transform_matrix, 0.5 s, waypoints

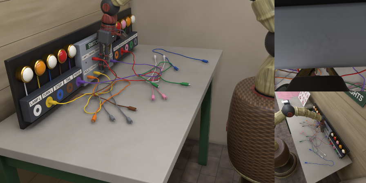R 769 -3 865, 19 1 -98, 0 -100 -1, 12. Base. Camera 126 1161 1331, 35 -84 -42, -93 -37 -4
matrix: 0.982 0.002 0.190 0.769 0.001 -1.000 0.006 -0.003 0.190 -0.006 -0.982 0.865; gripper: 0.012
base: 0.000 0.000 0.000

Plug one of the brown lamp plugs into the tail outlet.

matrix: 0.981 -0.007 0.195 0.770 -0.007 -1.000 0.000 -0.003 0.195 -0.001 -0.981 0.865; gripper: 0.030
